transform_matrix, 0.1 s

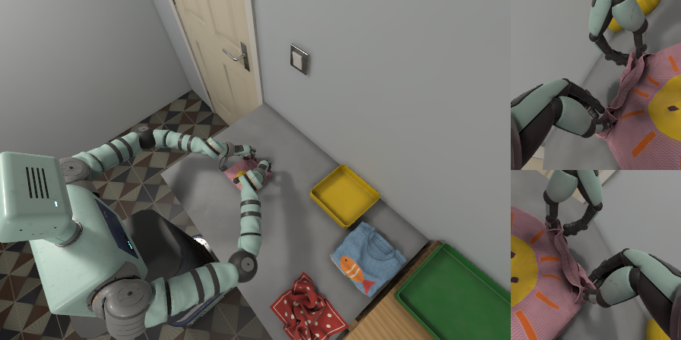R 640 -36 40, 20 3 -98, 86 48 19, 10, tips 13 28 105, 18 51 105, 3 51 106. L 634 72 39, 23 -2 -97, -91 36 -23, 10, tips 13 -28 104, 18 -51 105, 4 -52 106. Base. Camera 371 -455 983, 22 43 -88, 77 -63 -11
right matrix: -0.477 0.855 0.202 0.640 0.876 0.481 0.031 -0.036 -0.070 0.191 -0.979 0.040; gripper: 0.010; thumb: 0.013 0.028 0.105; index: 0.018 0.051 0.105; middle: 0.003 0.051 0.106
left matrix: -0.354 -0.905 0.234 0.634 -0.933 0.359 -0.023 0.072 -0.064 -0.226 -0.972 0.039; gripper: 0.010; thumb: 0.013 -0.028 0.104; index: 0.018 -0.051 0.105; middle: 0.004 -0.052 0.106
base: 0.000 0.000 0.000

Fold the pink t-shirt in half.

right matrix: -0.475 0.850 0.227 0.644 0.876 0.481 0.033 -0.035 -0.081 0.215 -0.973 0.041; gripper: 0.019; thumb: 0.012 0.022 0.105; index: 0.018 0.053 0.105; middle: 0.003 0.053 0.106
left matrix: -0.352 -0.899 0.260 0.637 -0.933 0.360 -0.021 0.072 -0.075 -0.250 -0.965 0.040; gripper: 0.020; thumb: 0.011 -0.021 0.104; index: 0.018 -0.053 0.105; middle: 0.004 -0.054 0.106
